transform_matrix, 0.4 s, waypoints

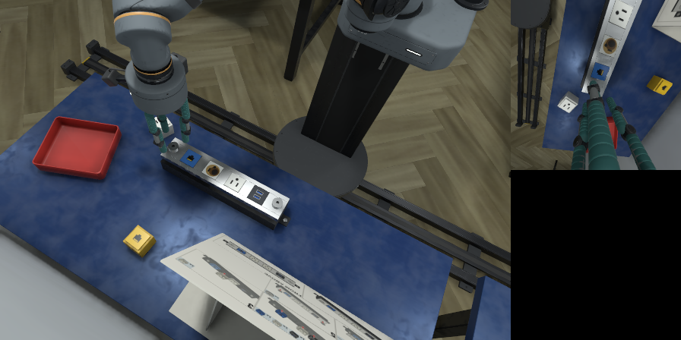R 608 -277 113, 0 0 -100, 48 88 0, 46. Camera 916 53 751, -46 -18 -87, -49 87 8
matrix: -0.876 0.482 0.000 0.608 0.482 0.876 0.002 -0.277 0.001 0.002 -1.000 0.113; gripper: 0.046

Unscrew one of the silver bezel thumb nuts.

matrix: -0.875 0.483 0.008 0.610 0.483 0.875 -0.002 -0.278 -0.008 0.002 -1.000 0.111
